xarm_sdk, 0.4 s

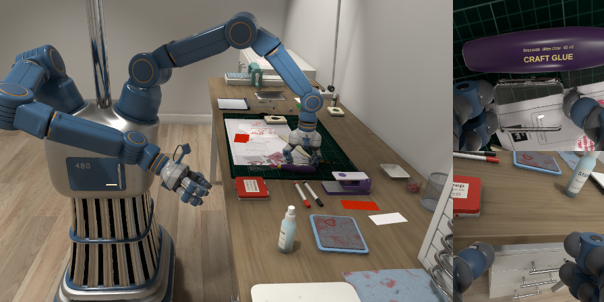R 417 340 816, 29 86 -42, 95 -23 19, 55, tips 0 -40 116, 15 38 117, -16 39 117. L 160 695 776, 0 0 -100, -17 -98 0, 53, tips 0 39 115, 15 -37 118, -15 -37 117. Camera 1245 309 1345, -89 10 -44, 8 99 5
right.set_servo_cartesian([416.8, 339.5, 816.3, 155.3, -62.3, 98.8])
right.set_gripper_position(411)
right.move_thumb(0.0, -39.6, 115.7)
right.move_index(15.1, 38.2, 117.0)
right.move_middle(-15.6, 38.8, 117.1)
left.set_servo_cartesian([160.3, 695.3, 776.2, -179.9, -0.2, -10.0])
left.set_gripper_position(395)
left.move_thumb(0.0, 38.9, 115.4)
left.move_index(15.3, -37.1, 117.5)
left.move_middle(-15.4, -36.7, 117.4)

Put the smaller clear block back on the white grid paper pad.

right.set_servo_cartesian([417.0, 339.7, 816.2, 155.3, -62.3, 98.8])
right.set_gripper_position(415)
right.move_thumb(0.0, -40.6, 115.6)
right.move_index(15.0, 38.5, 117.0)
right.move_middle(-15.6, 38.9, 117.1)
left.set_servo_cartesian([160.3, 694.7, 774.7, -179.9, -0.3, -10.0])
left.set_gripper_position(513)
left.move_thumb(0.0, 47.9, 115.4)
left.move_index(15.3, -43.7, 117.6)
left.move_middle(-15.4, -45.2, 117.4)
